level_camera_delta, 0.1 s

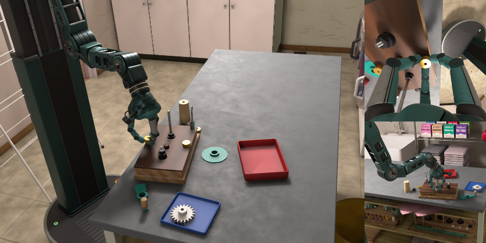R -156 675 1015, 0 100 0, -55 0 84, 21, tips 0 -18 152, 17 10 152, -16 9 151. Base. Camera 747, -4 52 85, 100 7 0

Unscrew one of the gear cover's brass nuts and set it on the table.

R500486500500500500485t500509496i487495494m511493494
